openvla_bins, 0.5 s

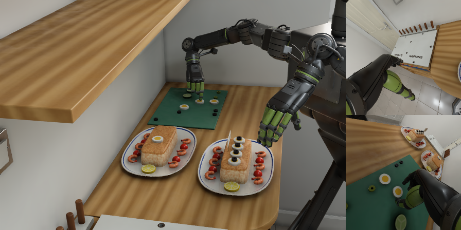R 117 -90 2073, 5 90 43, 12 42 -90, 31, tips 16 15 124, 15 78 125, 7 44 74, -10 40 66, -21 39 60. L 264 43 1147, 4 90 43, 85 -26 46, 96, tips 15 12 123, 21 -106 124, 4 -106 125, -13 -107 122, -28 -104 102. Base. Camera 858, -4 -90 -43

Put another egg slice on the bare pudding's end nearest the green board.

128 138 131 128 128 128 83 128 128 128 128 128 128 128 128 128 128 128 128 128 128 128 128 128 128 128 128 128 255 128 128 128 128 128 128 128 128 128 128 128 128 128 128 128 128 128 128
